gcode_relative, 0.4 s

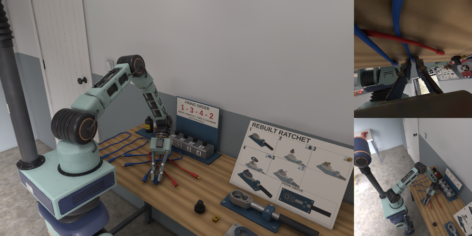R 347 -53 26, -65 -42 -64, 55 -84 0, 15. Base. Camera -338 -742 737, 70 59 -40, 65 -76 1

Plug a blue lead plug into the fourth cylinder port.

G91 G1 X-0.1 Y0.0 Z3.0 A0.0 B0.0 C0.0 S0.5
